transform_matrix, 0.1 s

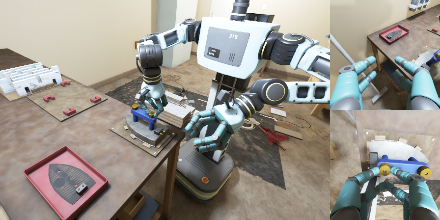R 512 -34 125, -12 -4 -99, 28 -96 0, 19, tips 19 -18 130, 19 17 130, -19 6 126, -19 -5 126. L 563 200 179, 72 -39 -57, -48 -88 0, 39, tips 19 28 131, 19 -28 131, -19 -28 131, -19 28 131. Base. Camera 866 359 491, -60 -57 -57, -71 70 5
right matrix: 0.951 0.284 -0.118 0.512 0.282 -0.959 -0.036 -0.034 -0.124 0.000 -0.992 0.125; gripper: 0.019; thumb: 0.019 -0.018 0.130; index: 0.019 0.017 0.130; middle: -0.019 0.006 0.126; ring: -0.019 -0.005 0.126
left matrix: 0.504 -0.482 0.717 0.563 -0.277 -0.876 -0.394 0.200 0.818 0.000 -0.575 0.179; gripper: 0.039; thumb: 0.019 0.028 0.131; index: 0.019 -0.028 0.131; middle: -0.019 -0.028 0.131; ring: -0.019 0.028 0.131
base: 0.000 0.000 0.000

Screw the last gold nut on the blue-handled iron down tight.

right matrix: 0.954 -0.275 -0.120 0.512 -0.273 -0.961 0.033 -0.024 -0.124 0.002 -0.992 0.126; gripper: 0.004; thumb: 0.019 0.000 0.123; index: 0.019 -0.011 0.116; middle: -0.019 -0.007 0.119; ring: -0.019 0.008 0.119
